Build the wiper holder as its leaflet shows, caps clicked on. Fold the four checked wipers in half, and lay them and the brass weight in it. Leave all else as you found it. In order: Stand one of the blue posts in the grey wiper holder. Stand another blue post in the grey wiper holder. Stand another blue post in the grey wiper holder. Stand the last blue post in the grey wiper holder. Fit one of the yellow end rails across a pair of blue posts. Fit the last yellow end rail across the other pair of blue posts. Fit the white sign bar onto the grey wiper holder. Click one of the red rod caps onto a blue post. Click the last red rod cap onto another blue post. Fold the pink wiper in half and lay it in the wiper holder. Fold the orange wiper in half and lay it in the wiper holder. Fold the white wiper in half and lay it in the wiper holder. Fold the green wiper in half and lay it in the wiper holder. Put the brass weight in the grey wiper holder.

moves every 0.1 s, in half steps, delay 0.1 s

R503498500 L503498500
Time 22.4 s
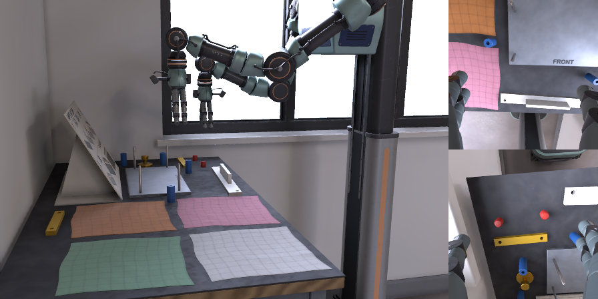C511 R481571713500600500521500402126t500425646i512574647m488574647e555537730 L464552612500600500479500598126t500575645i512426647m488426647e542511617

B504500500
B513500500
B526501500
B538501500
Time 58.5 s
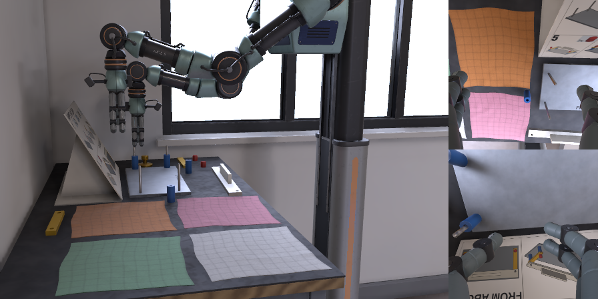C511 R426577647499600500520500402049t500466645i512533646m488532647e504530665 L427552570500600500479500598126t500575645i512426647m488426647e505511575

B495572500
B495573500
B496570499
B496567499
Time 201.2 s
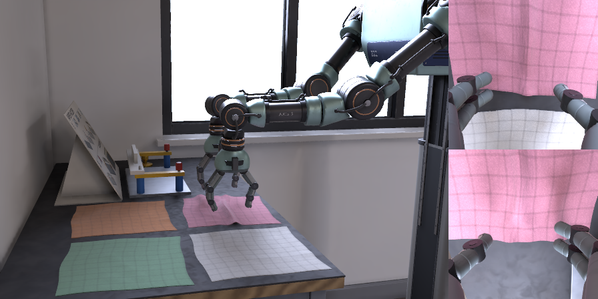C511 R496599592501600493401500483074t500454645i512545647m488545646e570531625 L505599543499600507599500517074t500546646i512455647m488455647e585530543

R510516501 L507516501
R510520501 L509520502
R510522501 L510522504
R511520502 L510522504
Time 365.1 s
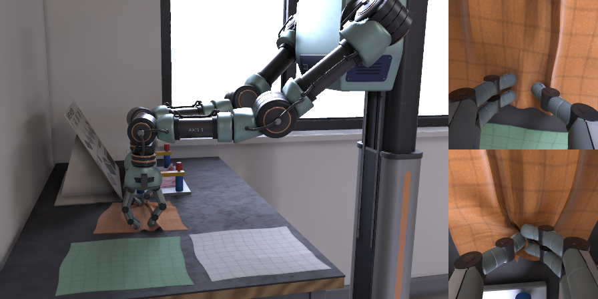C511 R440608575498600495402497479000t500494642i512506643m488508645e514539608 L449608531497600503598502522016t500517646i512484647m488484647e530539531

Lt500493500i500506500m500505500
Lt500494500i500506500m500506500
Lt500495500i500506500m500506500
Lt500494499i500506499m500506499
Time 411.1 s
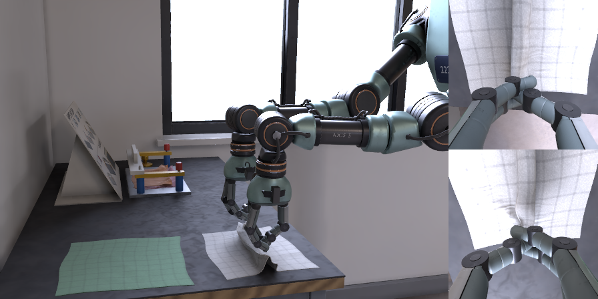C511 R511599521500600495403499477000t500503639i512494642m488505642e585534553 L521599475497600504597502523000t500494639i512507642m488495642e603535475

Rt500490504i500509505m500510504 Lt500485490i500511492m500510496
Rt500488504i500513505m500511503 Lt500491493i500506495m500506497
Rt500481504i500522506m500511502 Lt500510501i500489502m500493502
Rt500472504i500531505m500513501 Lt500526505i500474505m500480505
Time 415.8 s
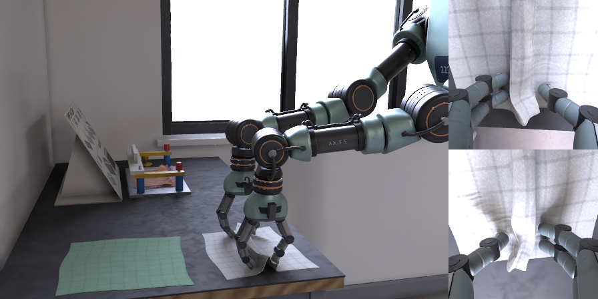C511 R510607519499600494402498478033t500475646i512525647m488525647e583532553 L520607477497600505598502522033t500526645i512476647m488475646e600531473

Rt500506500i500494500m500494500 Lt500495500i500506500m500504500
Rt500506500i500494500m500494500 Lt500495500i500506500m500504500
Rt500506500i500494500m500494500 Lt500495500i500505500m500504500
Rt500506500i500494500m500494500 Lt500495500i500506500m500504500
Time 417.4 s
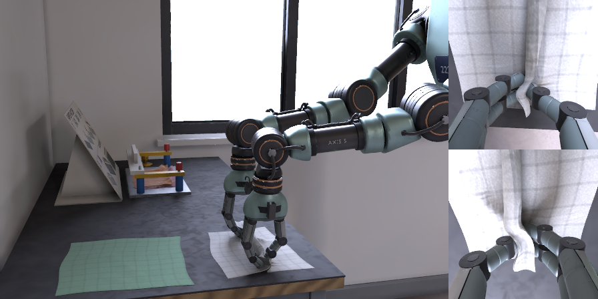C511 R510607519499600494402498478000t500492647i512507648m488509648e583532553 L520607477497600505598502522000t500508647i512494649m488491647e599530473

Lm500507499
Lm500507499
Lt500494497i500505498m500504498
Lt500489495i500508496m500507496
Lt500486493i500511495m500510494
Lt500486494m500511495
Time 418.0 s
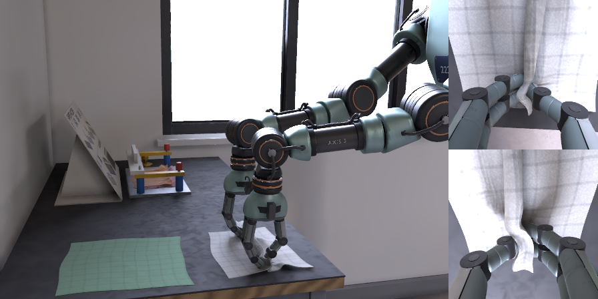C511 R510607519499600494402498478000t500492647i512507648m488508648e583532553 L520607477497600505598502522000t500509646i512494647m488493648e600530473

hold
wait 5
R504490501 L503490500
R504480501497500500500 L503478500501500501500
R501466501m500488495 L504466501
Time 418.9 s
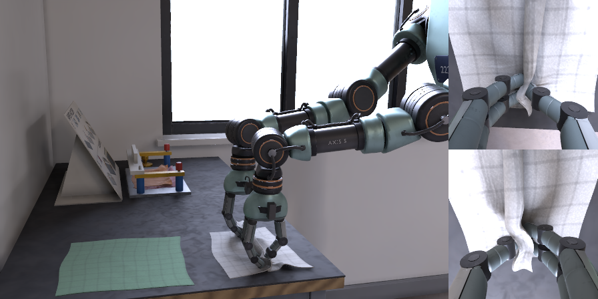C511 R511607519499600494402498478000t500493647i512507648m488507648e583532553 L520607477497600505598502522000t500508646i512495647m488493647e600530473

R501456501496500502500 L504458501504500501500
R501450501496500502500 L503452500503500503500
R501450501494500500500 L503448497504500504500
R499448499496500502500 L501448499504500504500
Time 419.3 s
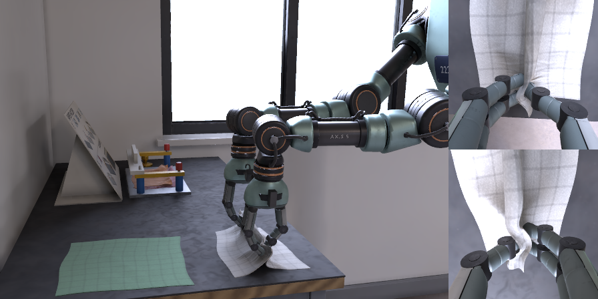C511 R510599519499600492402497478000t500493647i512507648m488507648e586535553 L520599477495600507597503522000t500507646i512495647m488493647e602534474

R497448500495500503500 L500448497504500504500
R499448499495498503500 L499448499502500504500
R499448501496498502500 L500448500502500504500
R497448500496498502500 L497448500504500504500
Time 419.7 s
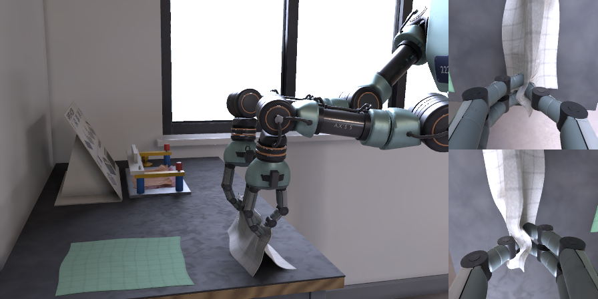C511 R510589518497599488403494478000t500493647i512507648m488507648e586536553 L519589476492599509597505522000t500507646i512495647m488493647e603535475

R494448500495500503500 L496448499504500504500
R491448498496500504500 L493448496502500507500
R491450498495500506500 L493450496501500508500
R490450496496500507500 L491452498501500508500
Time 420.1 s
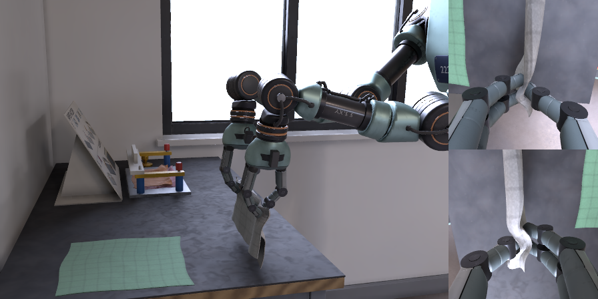C511 R508579518495599485403491478000t500493647i512507648m488507648e585535553 L518579476489599512597508522000t500507646i512495647m488493647e603535475

R489450498495500509500 L489448498501500508500
R487450497495498509500 L487450497501500508500
R486452498496498507500 L487450497499500510500
R486450498496500507500 L487452497499500510500
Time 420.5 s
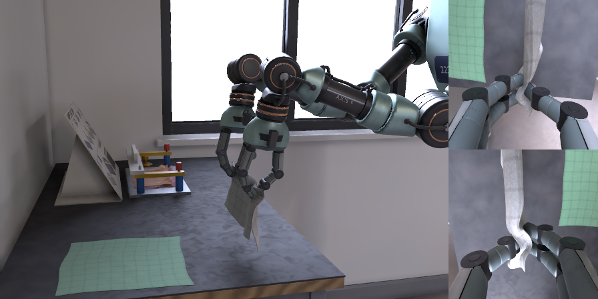C511 R505569517489598481404485477000t500493647i512507648m488507648e584534553 L515569476483598512596514523000t500507646i512495647m488493647e602533475

R486452498495500509500 L487452497499500510500
R489454498496500510500 L487454497501500508500
R489456498498500509500 L490458496501500508500
R491464498498500506500 L491464498
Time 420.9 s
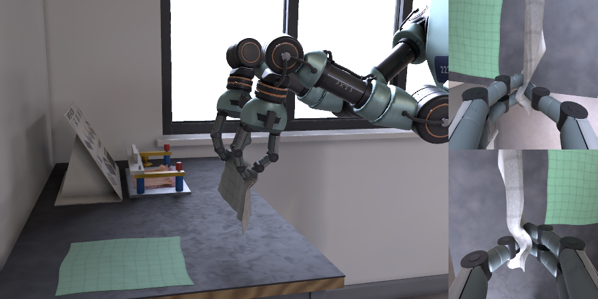C511 R502560517484596479405479478000t500493647i512507648m488507648e582531553 L511560475476596512595521522000t500507646i512495647m488493647e600531475

R494474498497498503500 L494472498500500506500
R499486499
R500494500499500501500 L501496499
L503498500
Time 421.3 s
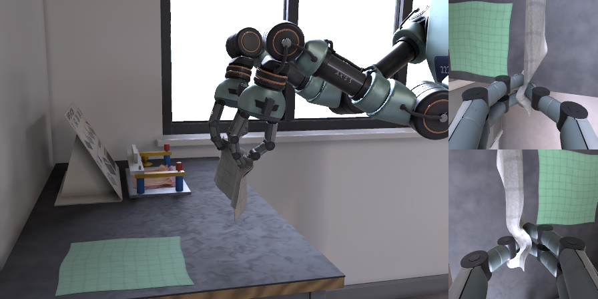C511 R500554516481596477406476477000t500493647i512507648m488507648e581529552 L510554474473595512594524522000t500507646i512495647m488493647e599529474

hold
hold
hold
hold
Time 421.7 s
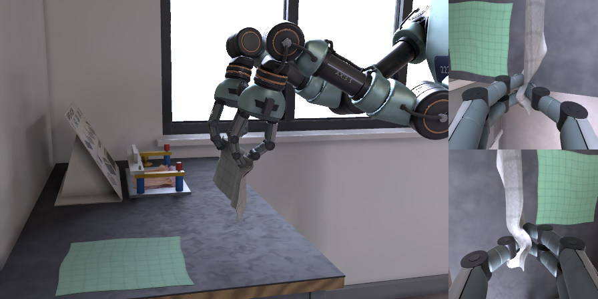C511 R500554516481595477406475478000t500493647i512507648m488507648e581529553 L510554474473595512594524522000t500507646i512495647m488493647e599529474

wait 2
B500496500
B501490500
B502482500
R502498507 B503474500
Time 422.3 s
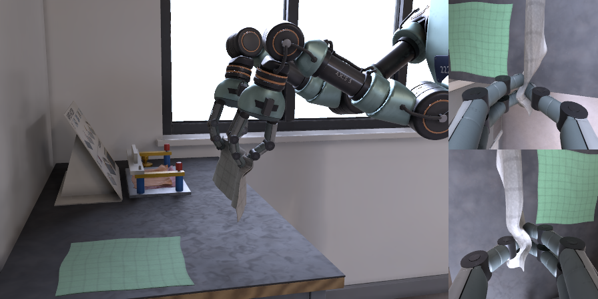C511 R499554517481595477406475478000t500493647i512507648m488507648e581529554 L509554475473595512594524523000t500507646i512495647m488493647e599529476

B504466500
B504460500
B505454500
B505450500
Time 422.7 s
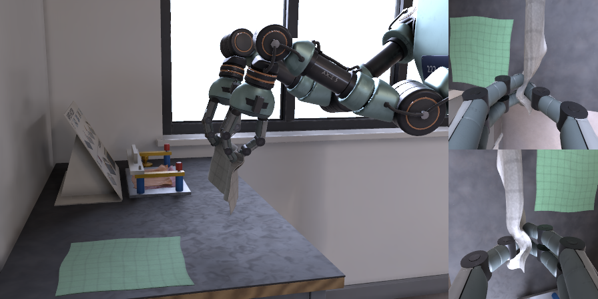C511 R495554529481595477406475478000t500493647i512507648m488507648e576529566 L505554488473595512594524523000t500507646i512495647m488493647e594529488

B506443499
B507438499
B508433500
B508431500
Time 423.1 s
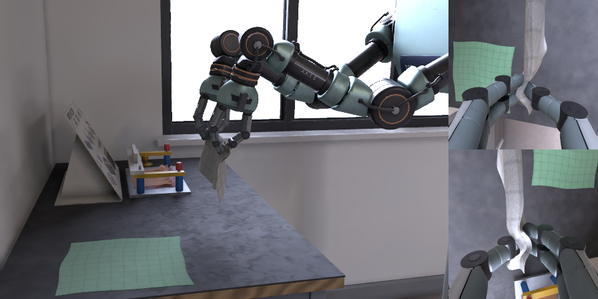C511 R488554550481595477406475478000t500493647i512507648m488507648e570529588 L498554509473595512594524522000t500507646i512495647m488493647e587529509

B507428500
B508426499
B508424500
B508423500
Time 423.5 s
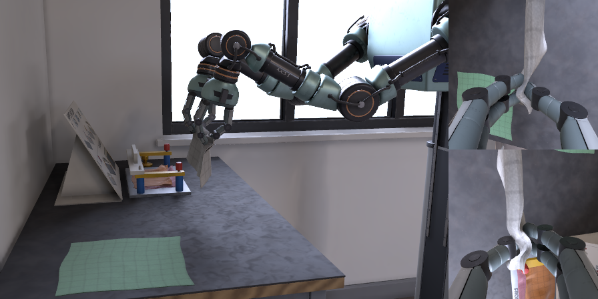C511 R479554579481595477406476478000t500493647i512507648m488507648e560529616 L488554538473595512594524522000t500507646i512495647m488493647e578529537

B508423500
B508425499
B508425499
B508429500
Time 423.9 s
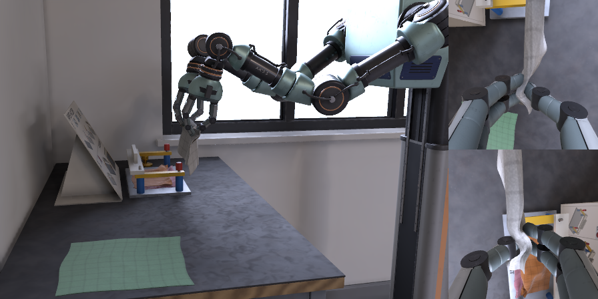C511 R469554610481595477406475478000t500493647i512507648m488507648e550529646 L479554568473595512594524522000t500507646i512495647m488493647e568529568

B508431500
B507435500
B506438499
B506443500
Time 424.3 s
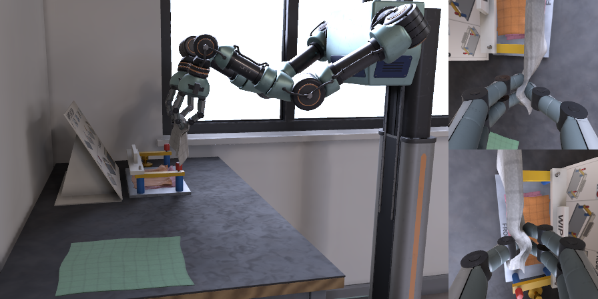C511 R460554637481595477406476478000t500493647i512507648m488507648e541529673 L469554596473595512594524522000t500507646i512495647m488493647e559529595

B506448500
B505454500
B504460500
B503467500
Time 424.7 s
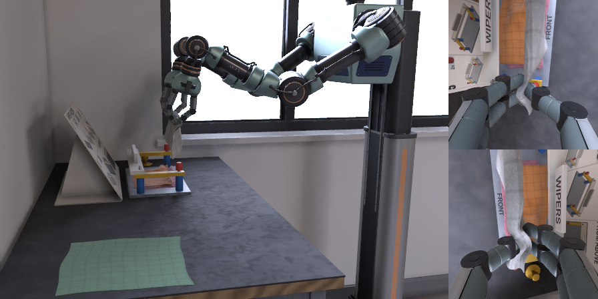C511 R453554658481595477406475478000t500493647i512507648m488507648e535529694 L463554617473595512594524522000t500507646i512495647m488493647e552529616

B503474500
B502482500
B502489500
hold
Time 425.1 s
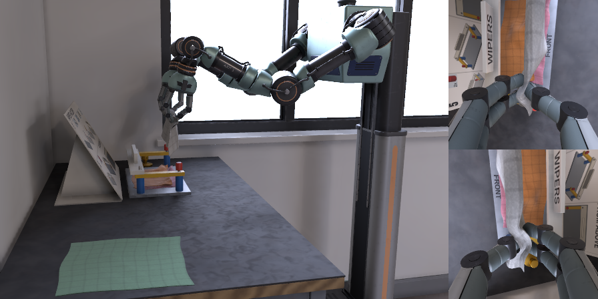C511 R449554669481595477406475478000t500493647i512507648m488507648e531529705 L459554628473595512594524522000t500507646i512495647m488493647e549529626

hold
hold
hold
hold
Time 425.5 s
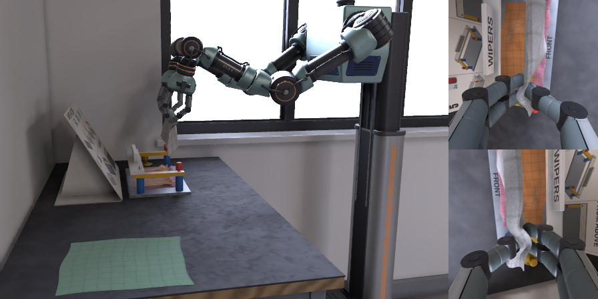C511 R449554669481595477406476478000t500493647i512507648m488507648e531529706 L459554628473595512594524522000t500507646i512495647m488493647e548529627

hold
hold
hold
hold
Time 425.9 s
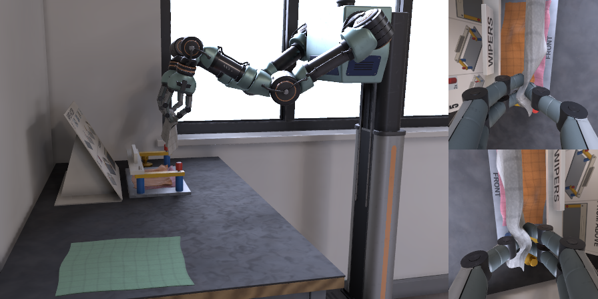C511 R449554670481595477406476478000t500493647i512507648m488507648e531529706 L459554628473595512594524522000t500507646i512495647m488493647e548529627

hold
hold
hold
R497498497500500503500 L497498497500500503500
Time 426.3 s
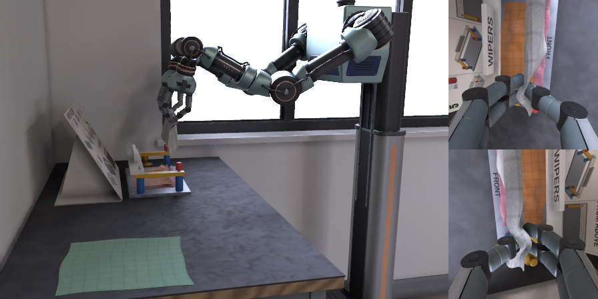C511 R449554670481595477406475478000t500493647i512507648m488507648e531529706 L459554628473595512594524522000t500507646i512495647m488493647e548529627

R490496494499500507500 L488496492499500507500
R480494490496500510500 L478494489496500510500
R472494486497500513500 L474494487497500513500
R468494485497500516500 L469494486497500516500
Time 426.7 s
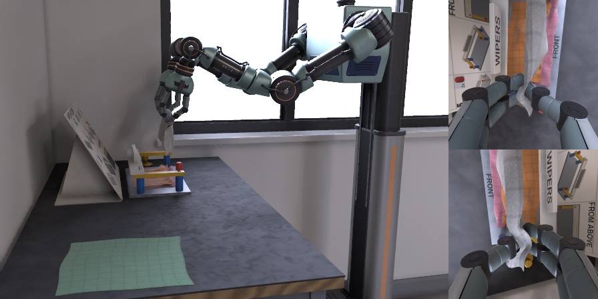C511 R446554668476594476407471478000t500493647i512507648m488507648e530529706 L455554626468594511593529522000t500507646i512495647m488493647e548529627

R466494484497500516500 L466494484495500517500
R466494484495500517500 L465492482495500517500
R466494484495500517500 L466494481495500517500
R466494484495500517500 L465496482497498519500
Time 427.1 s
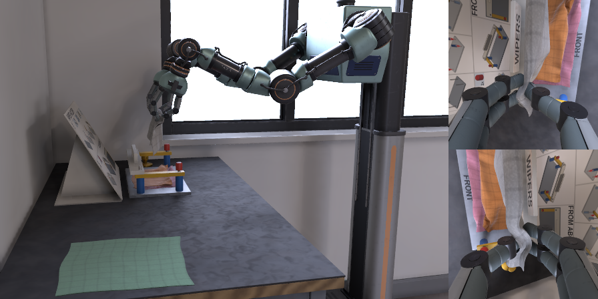C511 R438553664466590473411460479000t500493647i512507648m488507648e529527705 L447553623458590508589540521000t500507646i512495647m488493647e547528625

R464494484497500519500 L466496484497498519500
R464496487497500519500 L465496485495500517500
R464498489497500516500 L465498488497500516500
R463500491497500516500 L463500491497500516500
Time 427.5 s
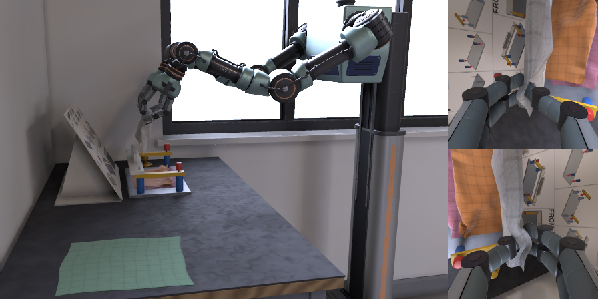C511 R430552661455585471416449480000t500493647i512507648m488507648e528525704 L439552619447585505584551520000t500507646i512495647m488493647e547527623

R463502491495500517500 L463502491495500517500
R464504492495500517500 L463502491495500517500
R463502491495500517500 L464504489495500517500
R463502491495500517500 L464502489497500519500
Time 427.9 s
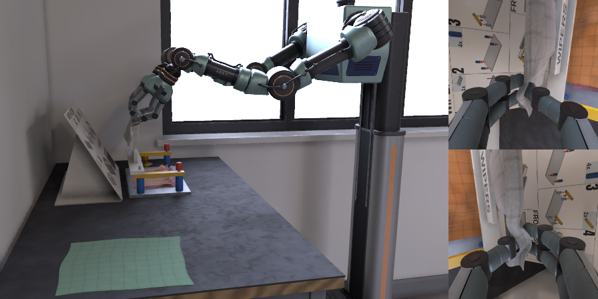C511 R421553659446578469423440482000t500493647i512507648m488507648e527523705 L431553617438578503577561518000t500507646i512495647m488493647e545525622

R465506491495500517500 L465506491495500517500
R473510495497500516500 L473510495498500514500
R480516496498500511500 L480516496498500511500
R490526499499500507500 L490524496
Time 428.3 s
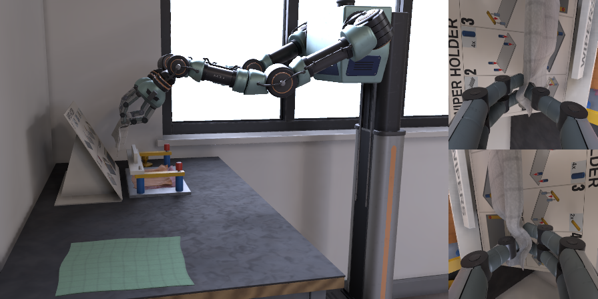C511 R414555657438571467430431483000t500493647i512507648m488507648e525520705 L423555616430571502571569517000t500507646i512495647m488493647e544523621

R497530500 L497532500
R506536502 L504536501
R510536504 L511538502
R517536505500498497500 L519534503
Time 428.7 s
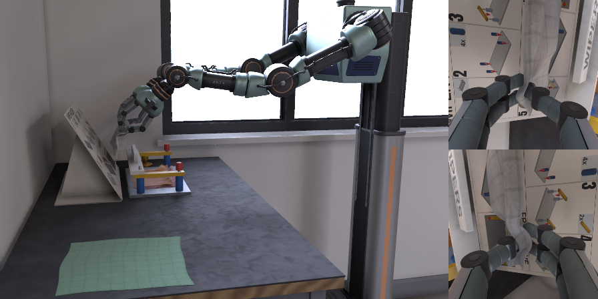C511 R412562657437570467431430483000t500493647i512507648m488507648e524519706 L422563615429570501569570517000t500507646i512495647m488493647e544523620

R523530507498498496500 L523530504501502499500
R530526508500500494500 L529526507502502494500
R535524509501500493500 L534524506504502493500
R537522509501498493500 L537522509504500493500
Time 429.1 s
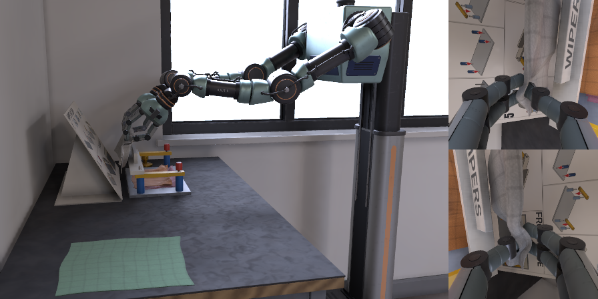C511 R417569658439572466429432483000t500493647i512507648m488507648e527524707 L427569616431572503571568517000t500507646i512495647m488493647e547528620

R537522509499498492500 L536524508504500493500
R533526508499498492500 L533526508502502491500
R529526507501498493500 L530528508502502494500
R527532508501500493500 L527530505502502494500
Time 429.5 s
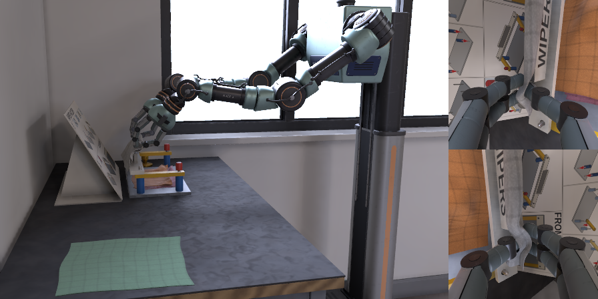C511 R423575659444575466425436482000t500493647i512507648m488507648e531531707 L433575618435575505575564518000t500507646i512495647m488493647e551534622

R526532507500500494500 L526532507502502494500
R526534507500498494500 L524532506502500494500
R524534506501498493500 L524536506502500494500
R524536506501498493500 L523534504502502494500
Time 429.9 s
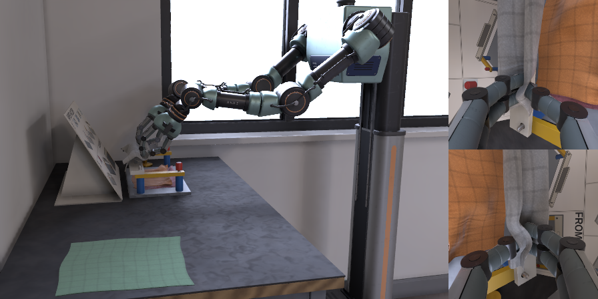C511 R428582661447578465423439481000t500493647i512507648m488507648e534535708 L438582619438578507577561519000t500507646i512495647m488493647e554538622

R522536506498498493500 L523536504504502493500
R519534506498500493500 L520534504505502494500
R517530505500500494500 L516530503504502496500
R514524502501498496500 L514526502501500496500
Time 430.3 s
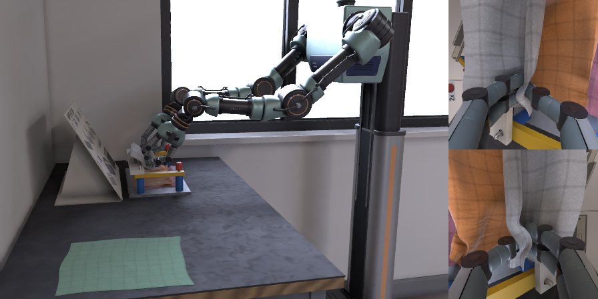C511 R432590662452580465420443481000t500493647i512507648m488507648e535537709 L442590620441580510580557519000t500507646i512495647m488493647e556540622

R513518503500498497500 L511518502501500496500
L509508502
R504500501
hold
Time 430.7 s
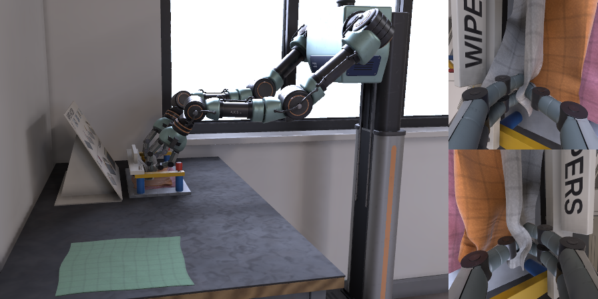C511 R434593662453581464419445480000t500493647i512507648m488507648e536538710 L444593620443581511582555519000t500507646i512495647m488493647e557540622

hold
hold
R506500502500500497500 L507500501
R513504503 L511504502501500499500
R519506506501500496500 L517508505
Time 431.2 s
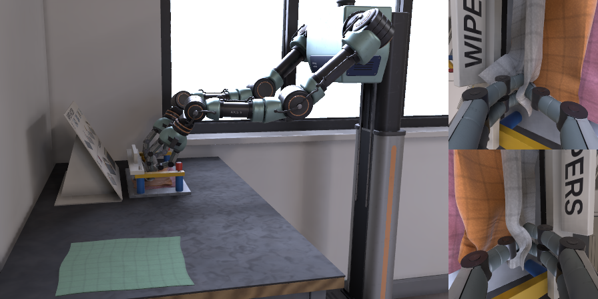C511 R434593662454581464419445480000t500493647i512507648m488507648e536538710 L444593620443581511582555519000t500507646i512495647m488493647e557541622

R523510507500500494500 L520508504503500497500
R524512506500500494500 L524512506504502496500
R526514507500498494500 L524512506504502496500
R527512505501498493500 L524512506502500494500
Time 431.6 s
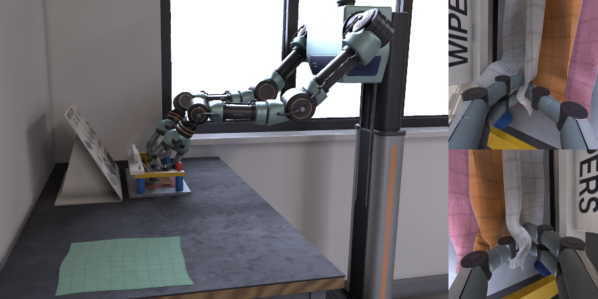C511 R437596663457583465417448481000t500493647i512507648m488507648e538540710 L447596621445583512583552520000t500507646i512495647m488493647e559543622

R523510507500500494500 L524512506502500494500
R520508504500500494500 L520508504
R514506505 L516504503501502499500
R509500502 L509502502501500499500
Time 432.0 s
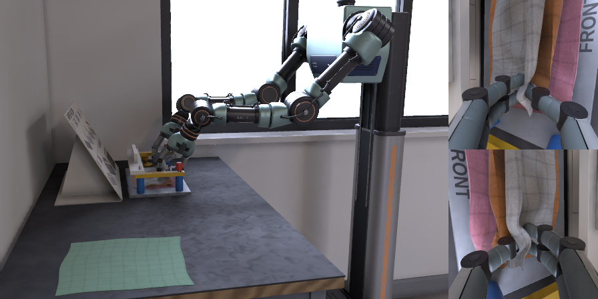C511 R442599664461585464415452480000t500493647i512507648m488507648e541543711 L452599622448584514585549521000t500507646i512495647m488493647e562545623

hold
hold
hold
R503496500501500499500t500513493i500489495 L504496501500500497500t500488494m500510496
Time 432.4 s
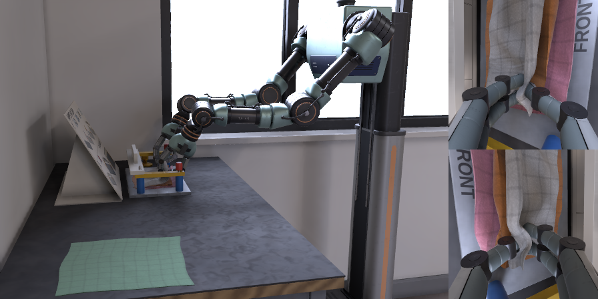C511 R443599664461585464414452480000t500493647i512507648m488507648e541543711 L453599622448584515585548521000t500507646i512495647m488493647e562546623

R504496501501500496500t500504496i500497497m500498497 L504494501t500497497i500501498m500502498
R504494501501500496500t500487499i500513499m500514499 L504494501501500496500t500513500i500485500m500486500
R503494503501500496500t500475499i500523499m500523499 L504496501500500494500t500524500i500477500m500476500
R503494500501500496500t500474500i500525500m500525500 L504496501500500494500t500525500i500475500m500475500
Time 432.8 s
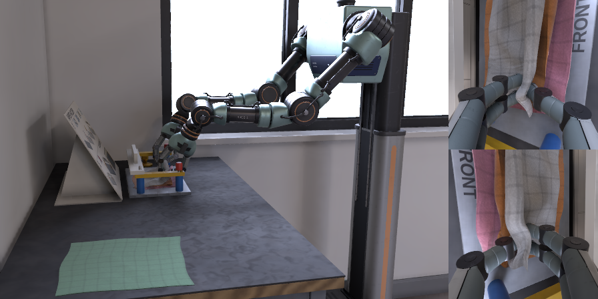C511 R443599664463586465413455480006t500488645i512512647m488512646e541543711 L453599623451586515586546521007t500513645i512489646m488488647e562545623

R504496501501500496500t500483500i500516500m500516500 L503494503501500496500m500484500
R504496501501500496500 L504494501501500496500t500507500
R504494501501500496500 L506494500500500494500t500502500i500497500
R504494501501500496500 L504496501500500494500
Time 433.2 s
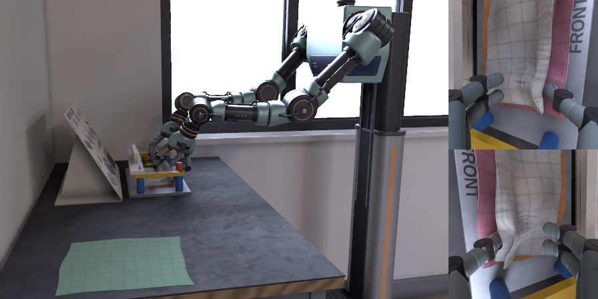C511 R444598664466588466412458479048t500467646i512532647m488531646e539541711 L453598623454587515588543521048t500533646i512468646m488468647e560544622

R504496501501500496500 L504496501501500496500
R504496501501500496500 L504496501502500494500
R504494501502500494500 L503494500
L503494500501500496500
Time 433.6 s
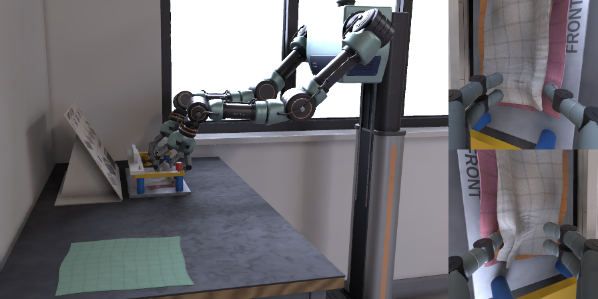C511 R444598664469589467411461479048t500466646i512532647m488532646e538540710 L454598623457589516589539522048t500533646i512468647m488468647e559543622

R503494500501500496500 L504496501500500494500
R504496501501500496500 L504494501500500494500
R504492501501500496500t500501500i500499500 L506492502501500496500t500499500m500501500
R506488502t500505499i500497499m500497499 L507486501t500496499i500503499m500504499
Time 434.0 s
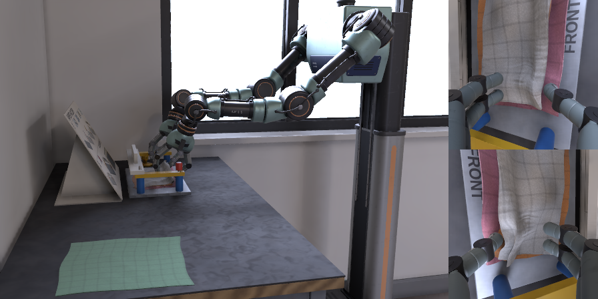C511 R444597665472590468409464478048t500466646i512532647m488532646e536538710 L454597623460590516591536522048t500533646i512468647m488468647e557541622

R507478501t500501500i500499500m500499500 L507478501t500499500i500501500m500501500
R510468501t500504499i500496499m500497499 L509468502t500496499i500504499m500504499
R511460502t500499500i500500501m500500501 L509460502t500500501i500500501m500499500
R513454503501500499500 L511454502500500497500
